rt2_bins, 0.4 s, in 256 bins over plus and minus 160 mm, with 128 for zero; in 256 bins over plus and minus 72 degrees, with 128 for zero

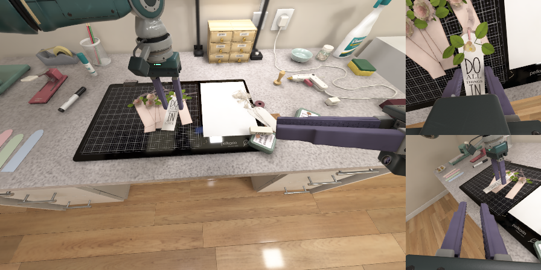R 307 34 234, -34 88 -34, 88 17 -44, 22. L 314 307 94, -2 -8 -100, 59 -81 6, 35. Camera 152 47 381, 41 36 -84, 66 -75 0

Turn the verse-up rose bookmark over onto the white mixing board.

0 129 134 124 128 151 110 184 135 111 157 120 133 155 143
